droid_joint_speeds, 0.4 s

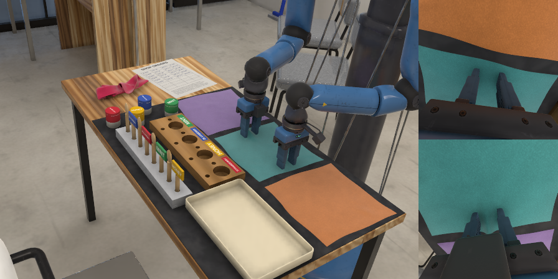R joints -27 -14 109 0 -95 -63, 316 -94 13, 0 0 -100, 100 0 0, 34. L joints -27 -14 109 0 -95 -63, 317 95 13, 0 -1 -100, 100 0 0, 33. Torso joints 666. Base. Camera 1116 845 790, -47 -69 -56, -84 53 6

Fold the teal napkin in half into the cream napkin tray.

[0.00, 0.01, -0.02, 0.01, -0.02, 0.00, 0.70, 0.00, -0.01, 0.02, -0.01, 0.00, -0.01, 0.70, 0.000, 0.000, 0.000, 0.000]
